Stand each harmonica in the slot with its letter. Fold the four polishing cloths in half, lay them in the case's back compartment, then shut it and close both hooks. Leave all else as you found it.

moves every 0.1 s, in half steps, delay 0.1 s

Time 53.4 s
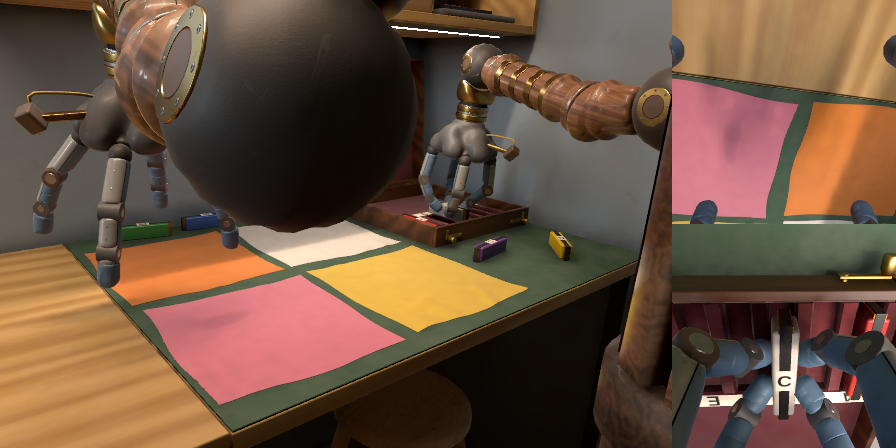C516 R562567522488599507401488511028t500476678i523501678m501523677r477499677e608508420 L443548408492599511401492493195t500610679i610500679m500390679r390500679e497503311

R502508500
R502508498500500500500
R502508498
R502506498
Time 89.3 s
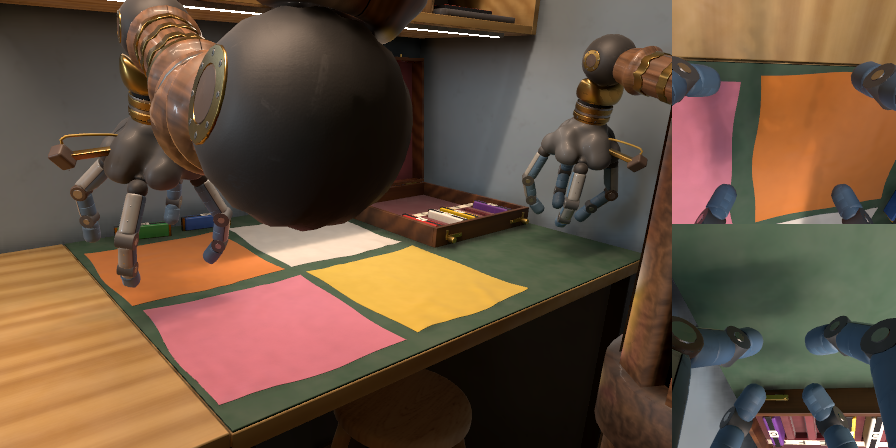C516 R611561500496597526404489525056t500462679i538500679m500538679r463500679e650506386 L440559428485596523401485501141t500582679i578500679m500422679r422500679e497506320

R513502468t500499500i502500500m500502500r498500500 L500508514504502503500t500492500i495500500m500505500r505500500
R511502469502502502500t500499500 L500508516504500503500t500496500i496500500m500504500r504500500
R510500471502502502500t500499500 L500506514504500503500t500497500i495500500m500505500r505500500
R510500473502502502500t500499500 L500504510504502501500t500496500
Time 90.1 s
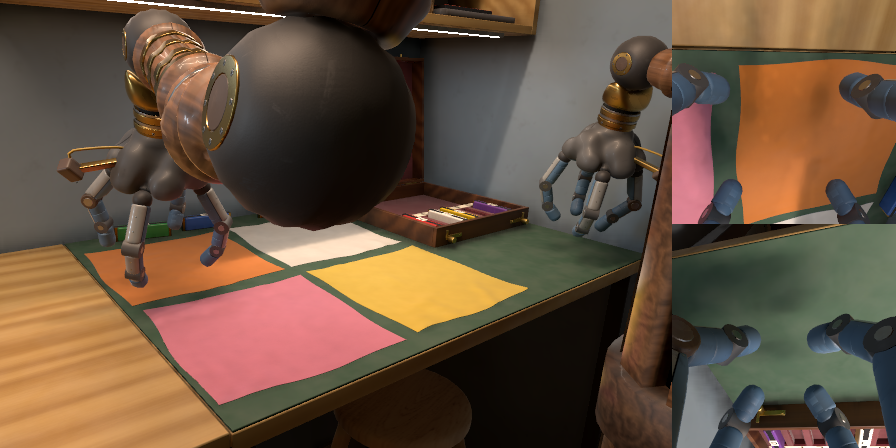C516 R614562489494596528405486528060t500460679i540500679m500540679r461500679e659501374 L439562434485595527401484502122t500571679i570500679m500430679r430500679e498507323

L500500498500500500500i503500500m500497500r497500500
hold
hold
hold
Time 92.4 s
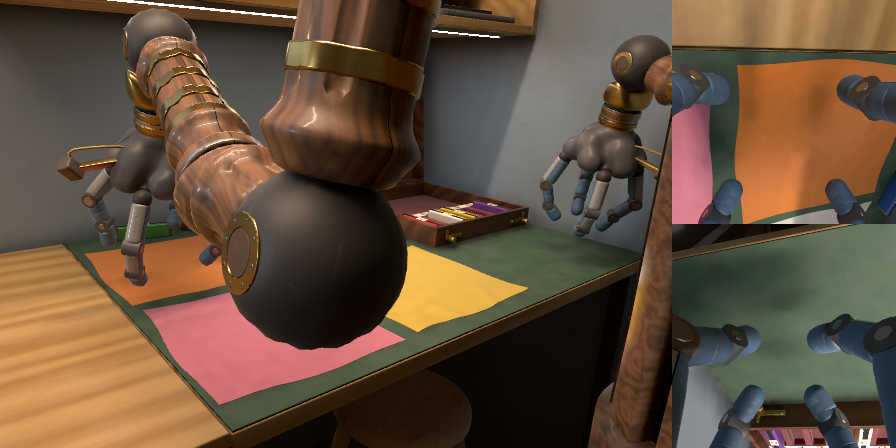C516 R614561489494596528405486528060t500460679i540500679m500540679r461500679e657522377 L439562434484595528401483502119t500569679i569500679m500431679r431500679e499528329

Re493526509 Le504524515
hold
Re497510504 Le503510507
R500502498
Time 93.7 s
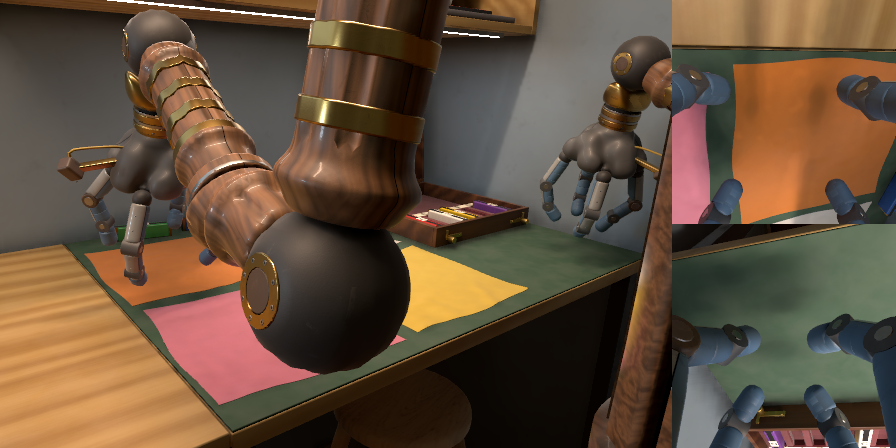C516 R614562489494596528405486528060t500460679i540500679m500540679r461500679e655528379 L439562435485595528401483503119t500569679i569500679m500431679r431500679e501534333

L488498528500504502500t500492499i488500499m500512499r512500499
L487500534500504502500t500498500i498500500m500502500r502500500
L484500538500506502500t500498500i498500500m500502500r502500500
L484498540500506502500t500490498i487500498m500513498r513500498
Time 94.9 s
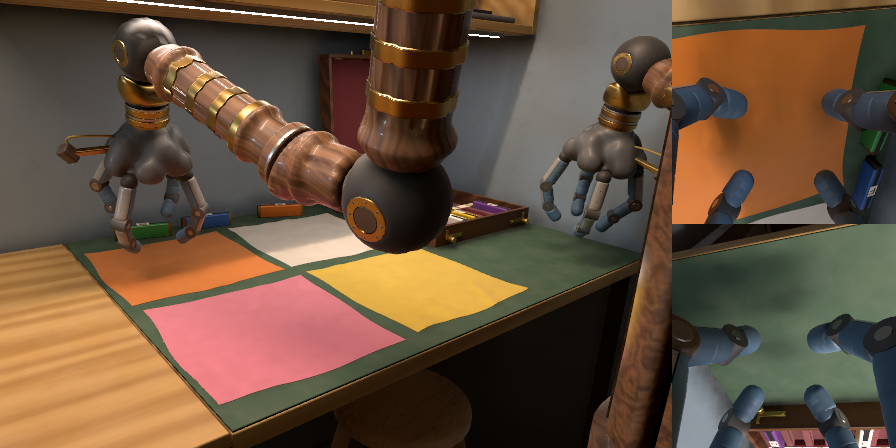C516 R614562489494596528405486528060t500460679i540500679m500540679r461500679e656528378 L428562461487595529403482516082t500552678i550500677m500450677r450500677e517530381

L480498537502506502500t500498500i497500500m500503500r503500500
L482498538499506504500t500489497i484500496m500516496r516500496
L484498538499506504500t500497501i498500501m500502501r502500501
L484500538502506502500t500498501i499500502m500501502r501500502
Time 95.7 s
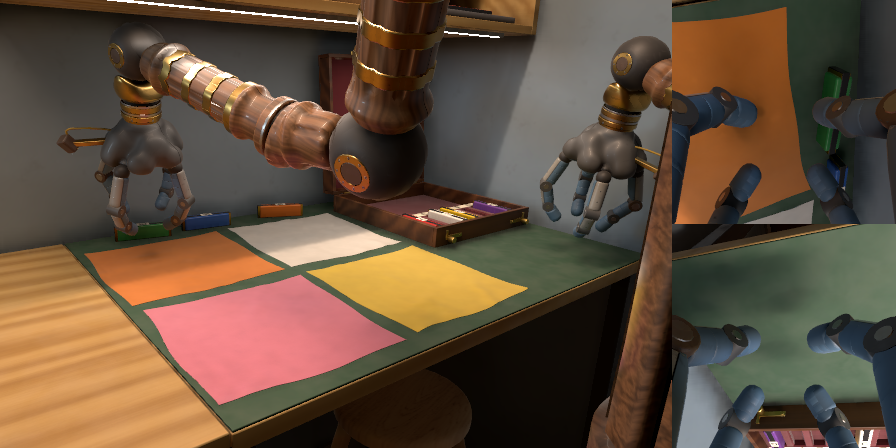C516 R614562489494596528405486528060t500460679i540500679m500540679r461500679e656528378 L420563479488595530405480525063t500543678i540500677m500460677r460500677e514521401

L484500538502502502500t500498501r500500502e482482528
L486498536t500496501i497500501m500503501r503500501
L487500532t500495500r503500500
L487500530i498500499m500502499r502500499
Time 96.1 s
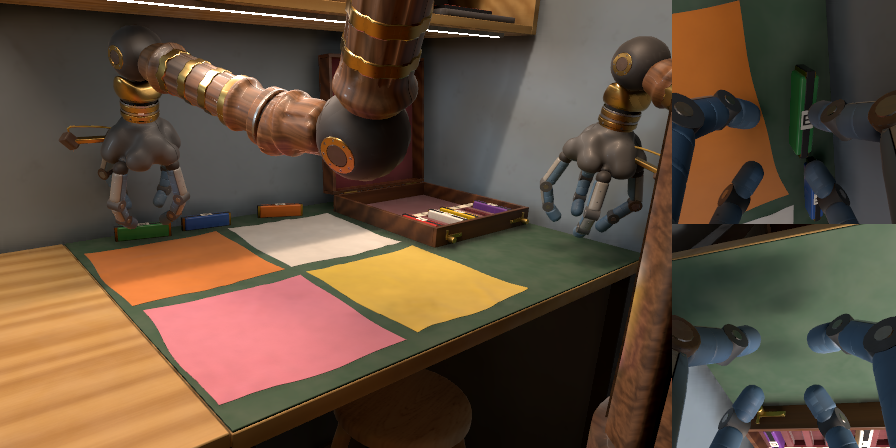C516 R614562489494596528405486528060t500460679i540500679m500540679r461500679e656528378 L417563488488595530406479527059t500540679i539500679m500461679r461500679e510517407

L490500523t500491497i487500495m500513495r513500495
L494498515t500498500i498500500m500502500r502500500
L497498508t500495498i493500498m500507498r507500498
L500500502t500503501i504500502m500496502r496500502e492500499
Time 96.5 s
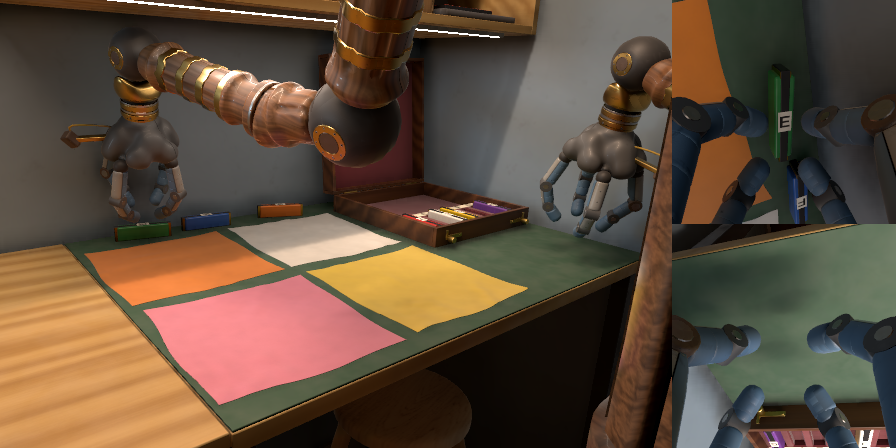C516 R615562489494596528405486528060t500460679i540500679m500540679r461500679e656528378 L415563493488594530406479526047t500534678i532500677m500468677r468500677e507514411

hold
hold
Lt500501501i502500501m500498501r498500501
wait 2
L500500500
L502502500502498502500t500501500i501500500m500499500r499500500
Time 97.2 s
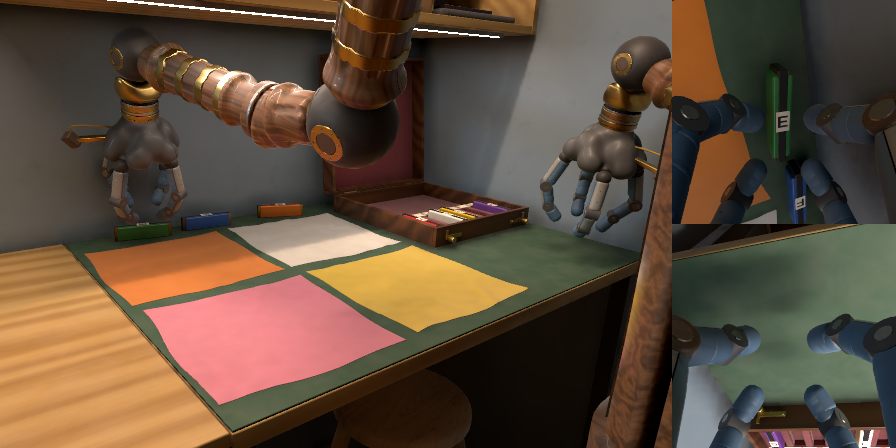C516 R615562489494596528405486528060t500460679i540500679m500540679r461500679e656528378 L415564493487594531406479526052t500536679i536500679m500464679r465500679e506514411

L504504503504496503500
L505506505503496505500i502500500m500498500r498500500
L505506505503496505500t500501500
L505506505503496505500
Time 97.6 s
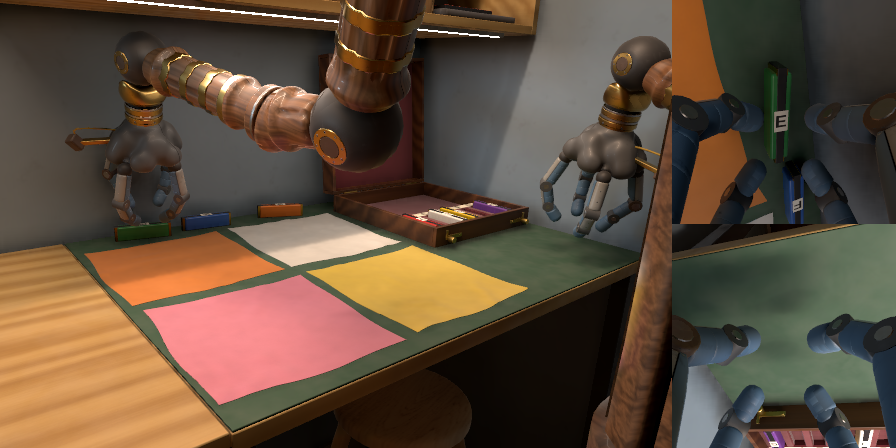C516 R615562489494596528405486528060t500460679i540500679m500540679r461500679e656528378 L415565494485594532406477524054t500537679i537500679m500464679r464500679e508515410

L505506505503496505500
L506506503
L504508501502498502500
L502510500502498502500
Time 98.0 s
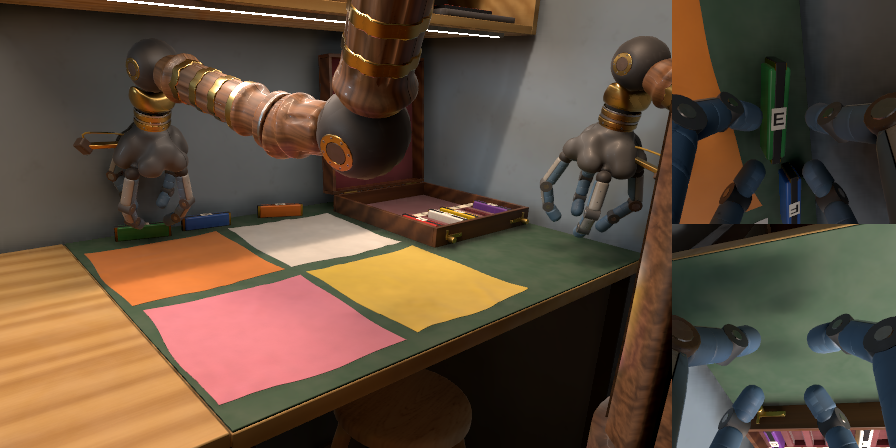C516 R615562489494596528405486528060t500460679i540500679m500540679r461500679e656528378 L416566496481592533406473521055t500537679i538500679m500462679r463500679e510517408

L500510500
L500510500
L500510498
L498508498
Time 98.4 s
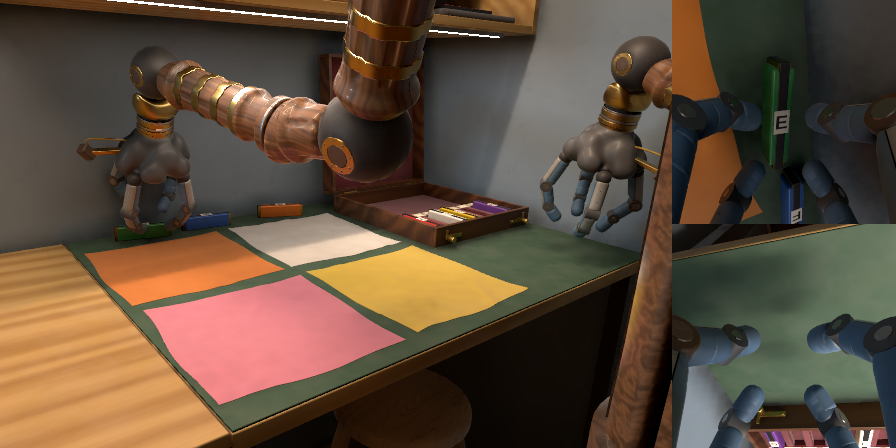C516 R615562489494596528405486528060t500460679i540500679m500540679r461500679e656528378 L416569496480592533406472520055t500537679i538500679m500462679r463500679e510517407

L498508498
L500510498
L500510498
L500510498
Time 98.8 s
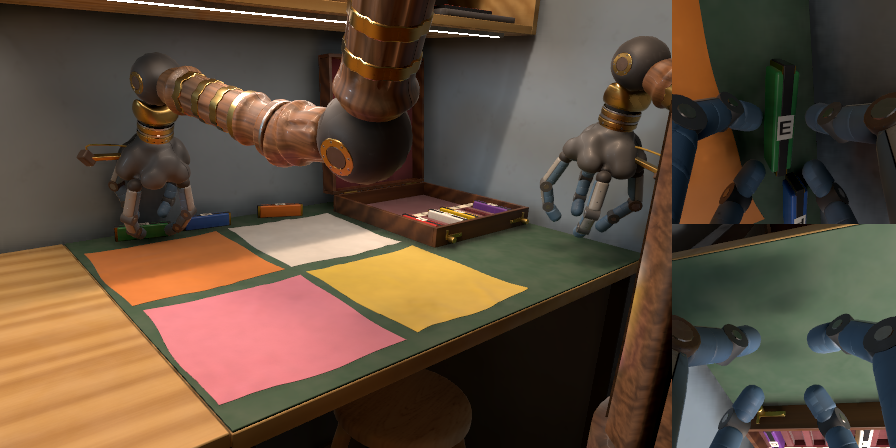C516 R615562489494596528405486528060t500460679i540500679m500540679r461500679e656528378 L416571496480592534406472520055t500537679i538500679m500462679r463500679e510518406

L500506498
L500502498
hold
hold
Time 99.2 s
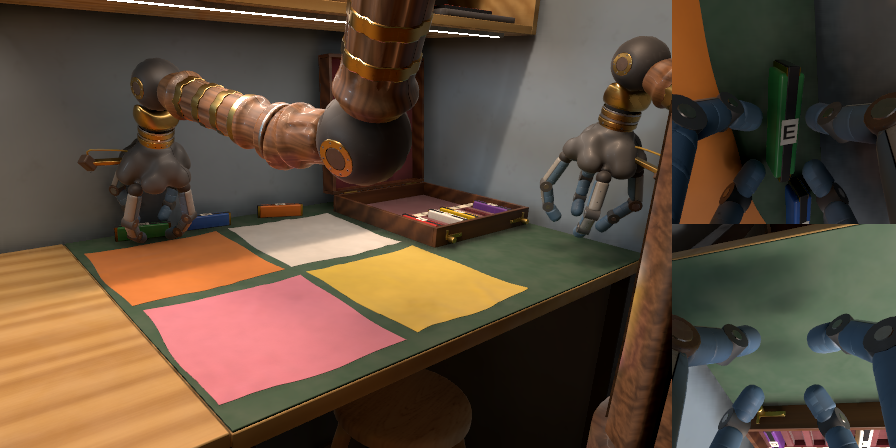C516 R615562489494596528405486528060t500460679i540500679m500540679r461500679e656528378 L416573496480592534406472520055t500537679i538500679m500462679r463500679e510518406

Lt500499500
L498500498t500498499i498500499m500502499r502500499
Lt500495498i493500497m500507497r507500497
Lt500499500i498500500m500502500r502500500
Lt500496499i495500499m500505499r505500499
Lt500493498i491500497m500509497r509500497
Lt500502501i502500501m500498501r498500501
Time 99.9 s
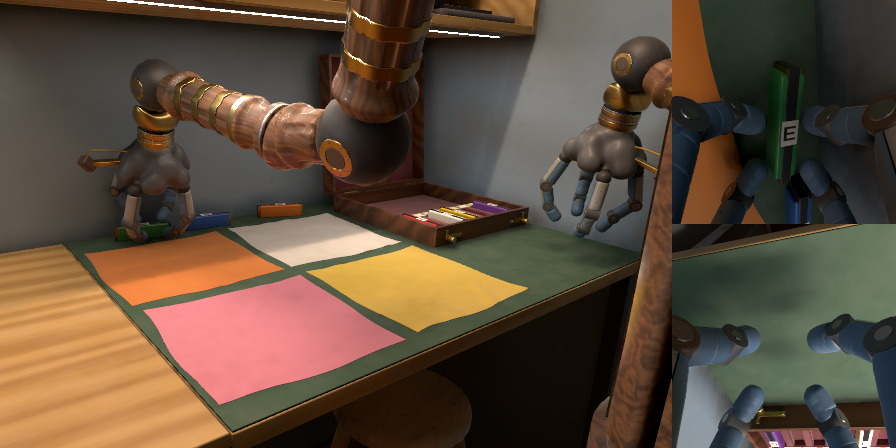C516 R615562489494596528405486528060t500460679i540500679m500540679r461500679e656528378 L416573496480592534406472520048t500534678i534500678m500466678r467500678e510518406

L500500498t500500501i500500501m500501500r500500501
Lt500497499i495500499m500505499r505500499
L500502498t500491496i488500495m500512495r512500495
Lt500492496i488500495m500511495r512500495
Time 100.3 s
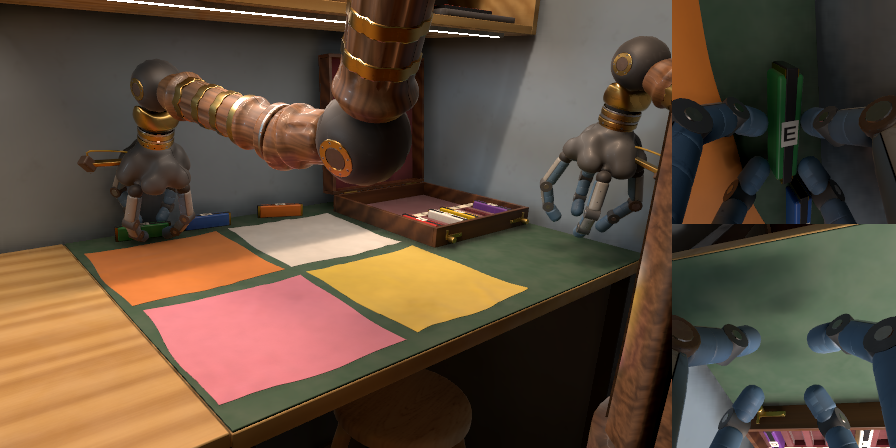C516 R615562489494596528405486528060t500460679i540500679m500540679r461500679e656528378 L416573496480592534406472520042t500531678i530500677m500470677r470500677e510518406

Lt500494498
L500500498t500496499i494501498m498506498
Lr506498498
Li495502498
hold
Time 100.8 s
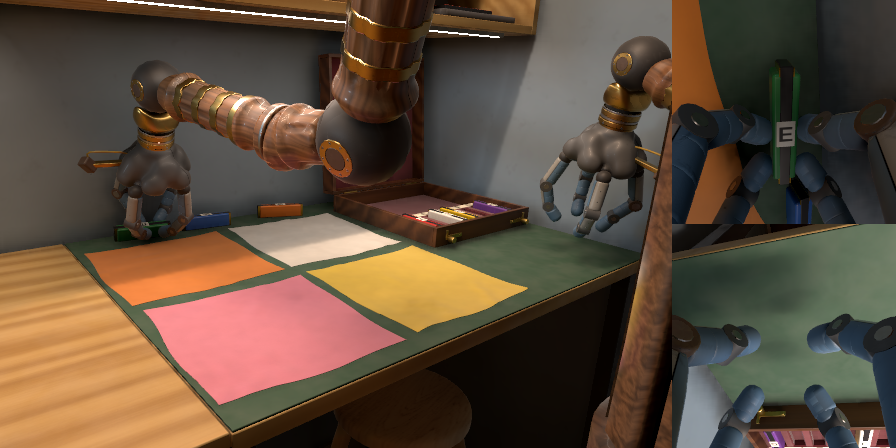C516 R615562489494596528405486528060t500460679i540500679m500540679r461500679e656528378 L416574496480592534406472520031t500526676i524499675m501476675r476501675e510518405

hold
L501500496r506497497
L501498496i495503497
L503494494
L505488493m497506497
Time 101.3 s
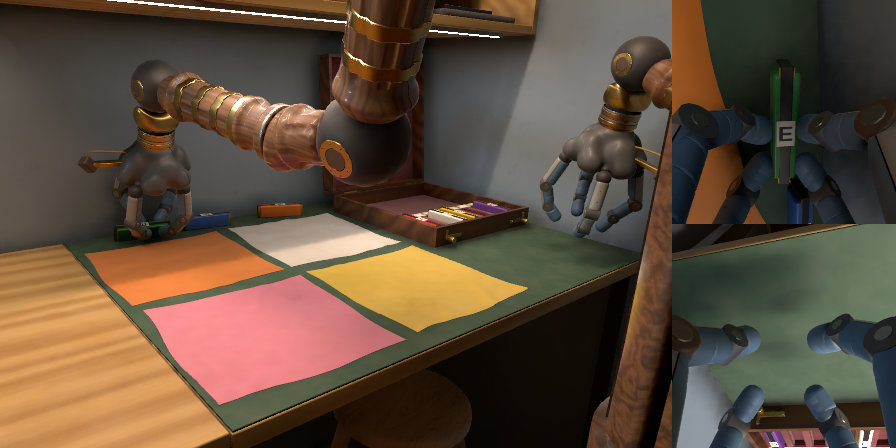C516 R615562489494596528405486528060t500460679i540500679m500540679r461500679e656528378 L417574496480592534406472520031t500526676i524499675m501476675r476501675e510518405

L508482489
L512478488
L518476487500498500500r505496497e515504496
L526478488500496498500m496506497e519504493
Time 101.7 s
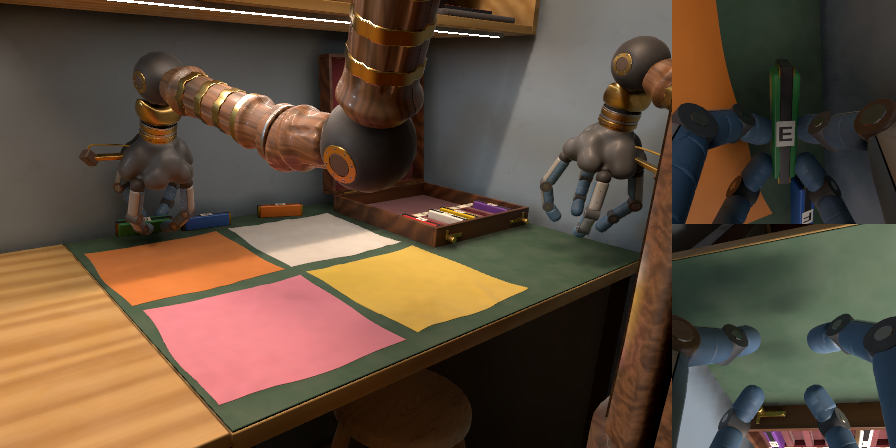C516 R615562489494596528405486528060t500460679i540500679m500540679r461500679e656528378 L419570494480592534406472520031t500526676i524499675m501476675r476501675e511519403

L542484490500492498500i494503498e523510483
L554488492502490498500e528514478
L563490496503488496500i494504498
L569492497501486494500
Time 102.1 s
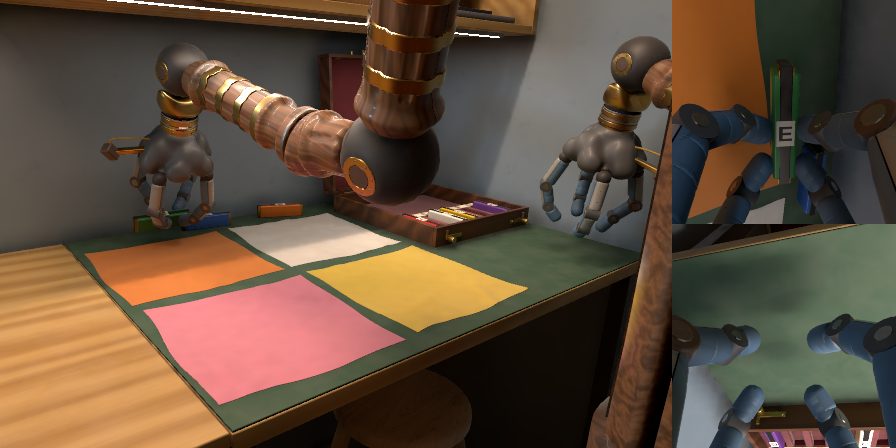C516 R615562489494596528405486528060t500460679i540500679m500540679r461500679e656528378 L429567492479592534405473513031t500526676i524499676m501476675r476501675e517522399

L577494498501484494500r505496498
L580496496503484494500i494504497
L579494498503484494500e529512468
L579494498501484494500e528508474
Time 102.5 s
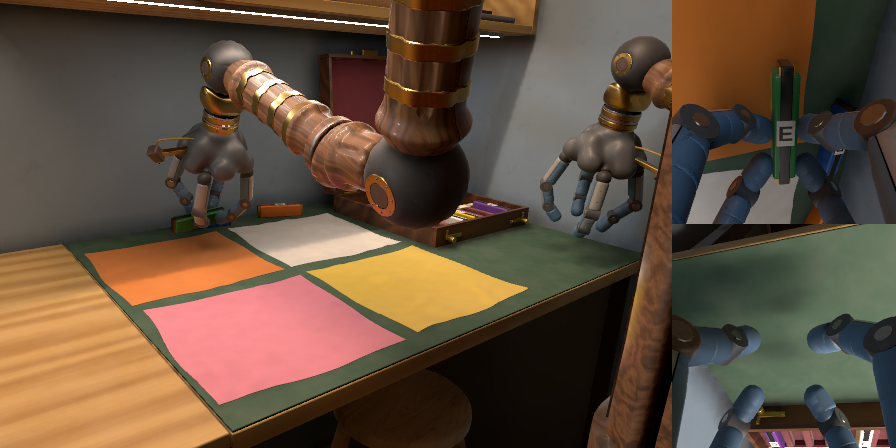C516 R615562489494596528405486528060t500460679i540500679m500540679r461500679e656528378 L446565492478592533403476500031t500526676i524500676m501476675r476501675e523526390

L579496498501484494500e524508473
L577496498503484494500e520508475
L577496498501484494500r505495498e518506476
L577494498501484494500m496506498e517504478
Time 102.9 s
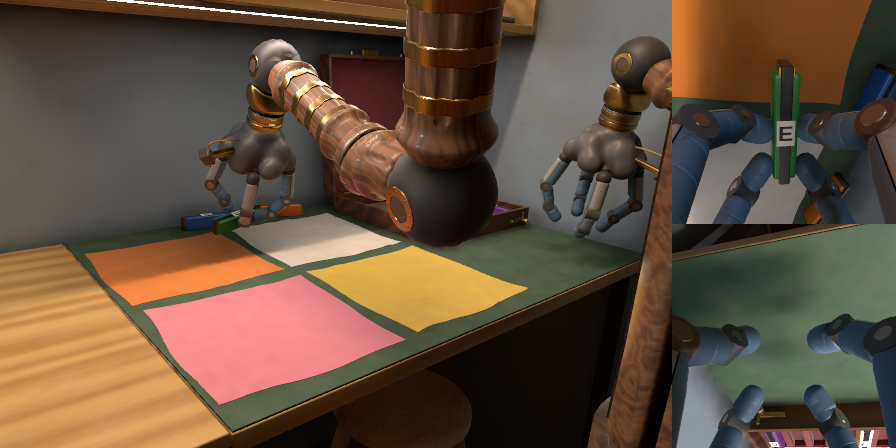C516 R615562489494596528405486528060t500460679i540500679m500540679r461500679e656528378 L463565492477592532403480487031t500526676i524500676m501476675r476501675e528529383

L580494496501484494500e517504480
L580494496501484494500m495506497e519504483
L579494498501482494500e520500489
L579494498501480492500i494505497e523498493
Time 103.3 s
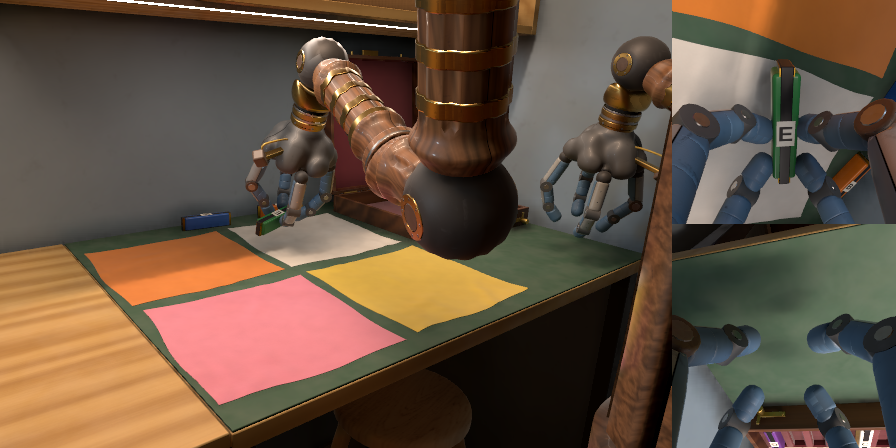C516 R615562489494596528405486528060t500460679i540500679m500540679r461500679e656528378 L481563491476593530405484474031t500526676i524499676m501476676r476501675e532530378

L577492498501480492500
R498498498 L577490498499480492500
L577488498499478492500
L578490496499476492500
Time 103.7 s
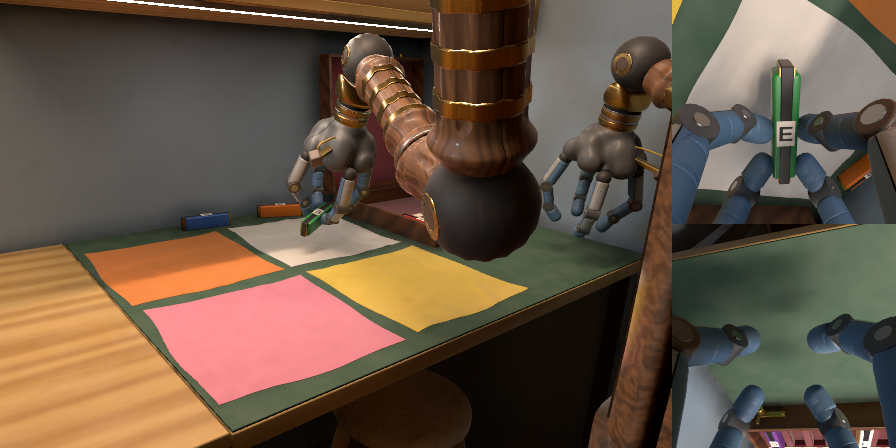C516 R615562489494596528405486528060t500460679i540500679m500540679r461500679e655528378 L499562491477594527409489459031t500526676i524500676m501476676r476501675e536529376

L578490496499476492500e541488510
L579490498499476492500e547486511
L577490498499476492500e543484511
L575490497499478494500e541484510
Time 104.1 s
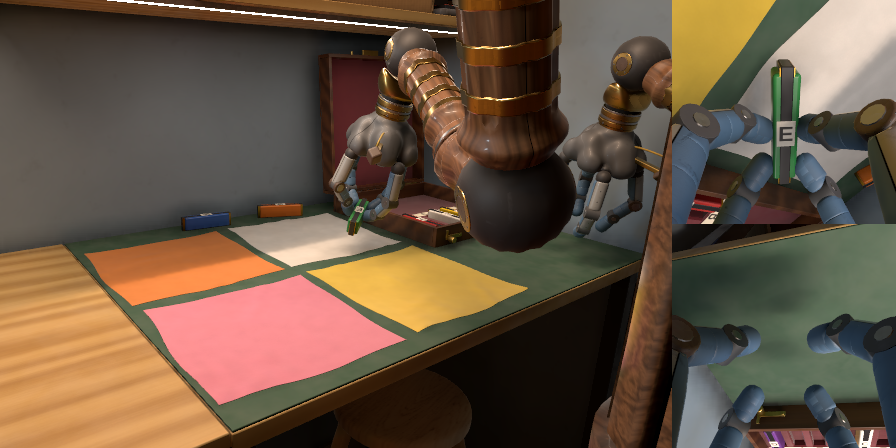C516 R615562489494596528405486528060t500460679i540500679m500540679r461500679e655528379 L517560491478595522418494442031t500526676i524500676m501476676r476501675e544527377

L577488498499478492500e543484511
L577488498499476492500e545482511
L575490499499476492500e547478513
L574492505499478492500e548474516
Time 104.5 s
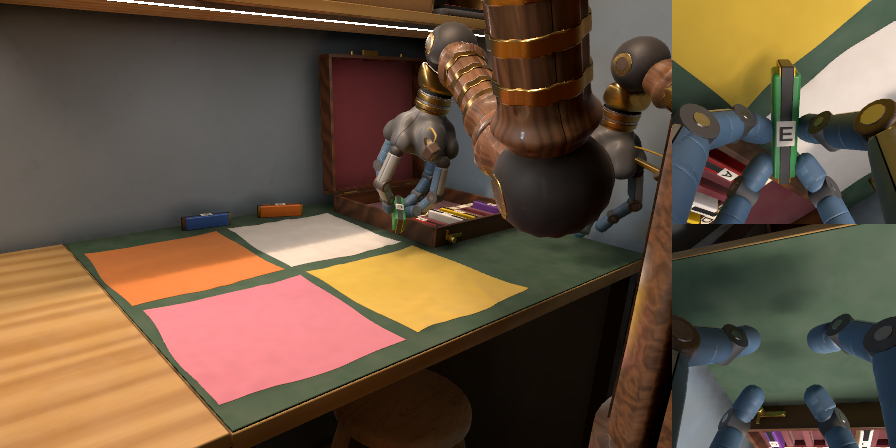C516 R615562489494596528405486528060t500460679i540500679m500540679r461500679e655528379 L534558491479596518430499428031t500526676i524500676m501476676r476501675e553524379

L567494514499478494500
L561496522499478494500
L554498531499480494500
L549500536499482494500
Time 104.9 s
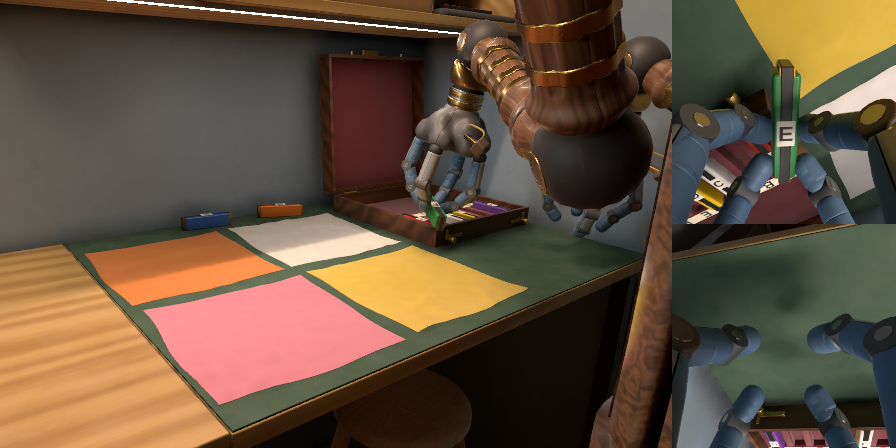C516 R615562489494596528405486528060t500460679i540500679m500540679r461500679e655528379 L549558495481597514443501417031t500526676i524500676m501476676r476501675e564518384

L547502540497482493500
L548502544499480496500i494506496m494506497r505494498e537452550
L548502544499480496500e535450550
L548502544499482494500e527450549
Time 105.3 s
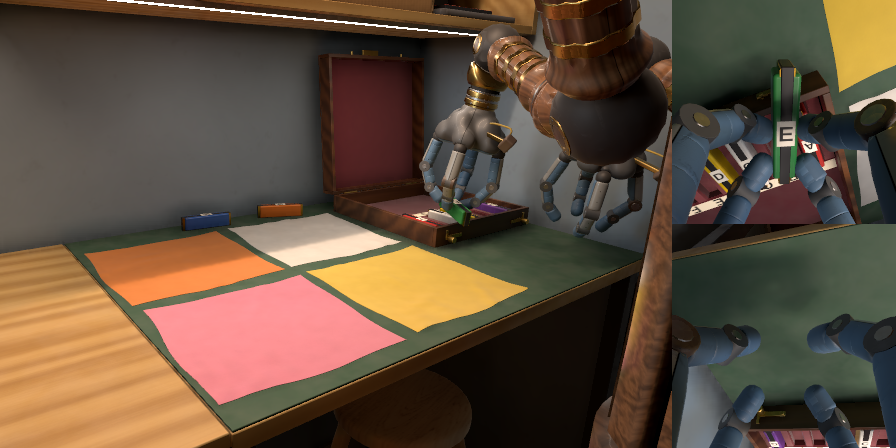C516 R614562489494596528405486528060t500460679i540500679m500540679r461500679e655528379 L560559505483598509457501410031t500526676i524500675m501476676r475501676e572508394

L546500542499482494500
L544500541499480494500
L544502541501482494500
L546502543501482494500
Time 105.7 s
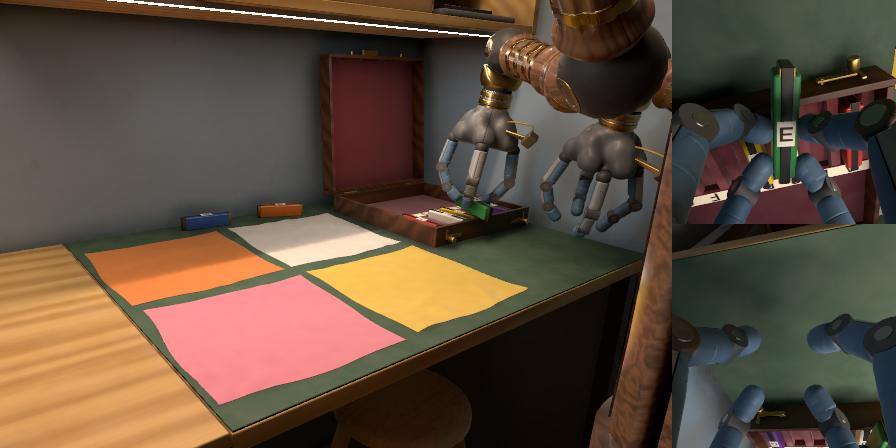C516 R615562489494596528405486528060t500460679i540500679m500540679r461500679e656528379 L570560514486599504471500404031t500526676i524500675m501476676r475501676e576497406

L543500539499482494500
L539500536499484494500
L532500527501488496500
L521498519501490496500
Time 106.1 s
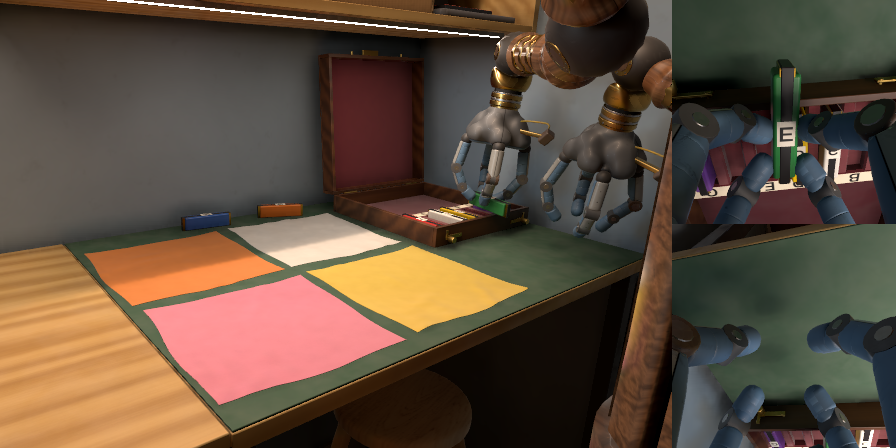C516 R615562489494596528405486528060t500460679i540500679m500540679r461500679e656528378 L580561524489599501484499401031t500526676i524500675m501476676r475501676e576486418

L513498510
L506498503502498498500
L502498498
hold
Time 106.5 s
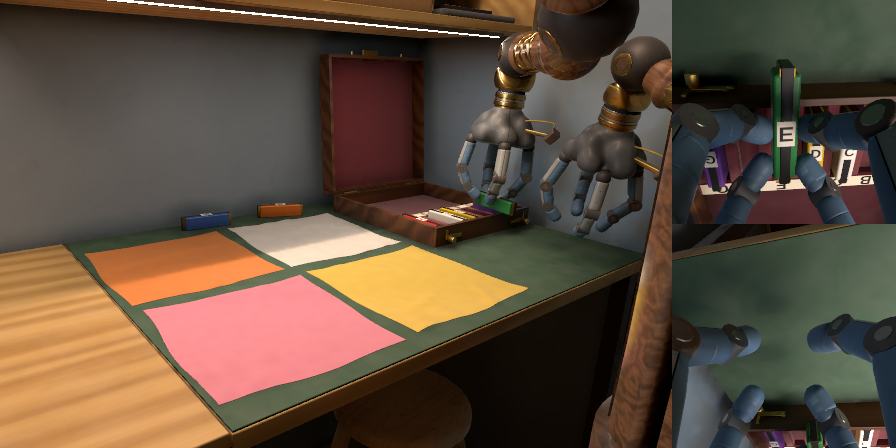C516 R614562489494596528405486528060t500460679i540500679m500540679r461500679e656528378 L583561526490599501488500401031t500526676i524500675m501476676r475501676e575481422

hold
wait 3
L497498495
hold
Li495506497m493506496r506494497
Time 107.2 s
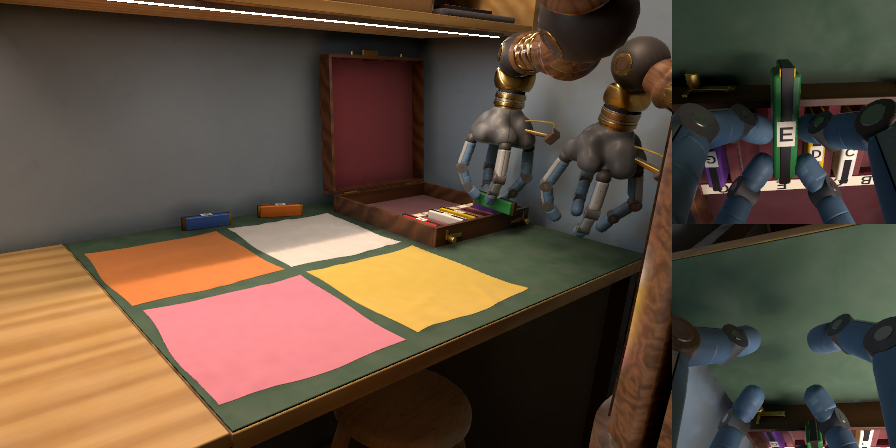C516 R615562489494596528405486528060t500460679i540500679m500540679r461500679e656528378 L583561526490599502487500401031t500526676i524500675m501476676r475501676e575482422

hold
hold
L498496498
R500496498e495510505 L498494498e503496505
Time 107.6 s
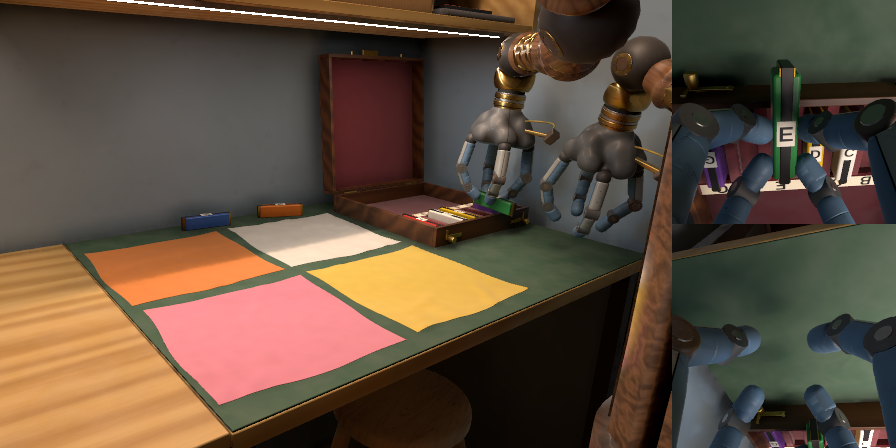C516 R615562489494596528405486528060t500460679i540500679m500540679r461500679e656528378 L583561526490599502487500401031t500526676i524500675m500476675r476501675e575482422

Re493522509 Le507506505
Re490534513 L501496496e508516503
Re485540516 Le508522503
Re483544518 Le506524503
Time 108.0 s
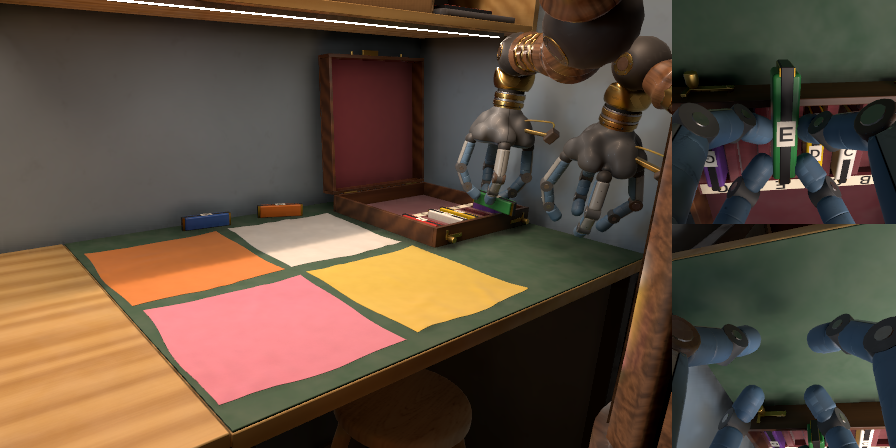C516 R615562489494596528405486528060t500460679i540500679m500540679r461500679e655532380 L582560526490599502487500401031t500526676i524500675m500476675r476501675e576484421

R498498498500502500500e483544520 Le505524505
Re485542520 Le505520505
R498498498500500500500e485538518 L499498496e505518507
Re485532516 Le503514507
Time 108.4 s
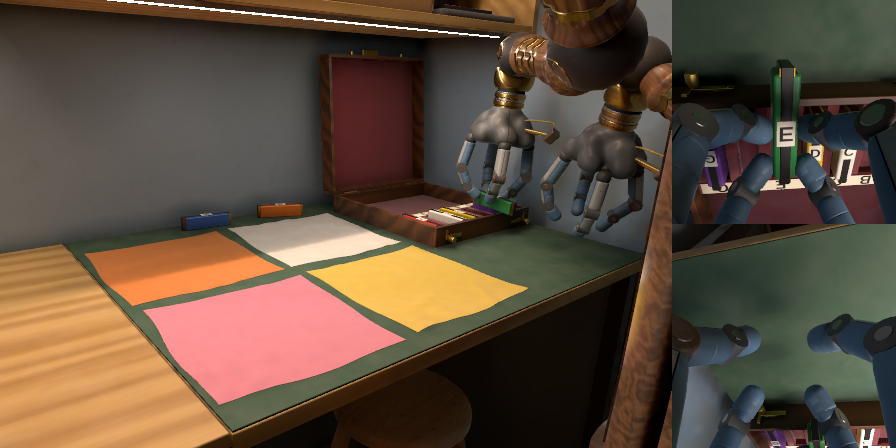C516 R615562489493596528405485529060t500460679i540500679m500540679r461500679e652541383 L583560526490599502487500401031t500526676i524500675m500476675r476501675e578490421

R500500498 L500500498
R498500498e493510507 L500498498
hold
hold
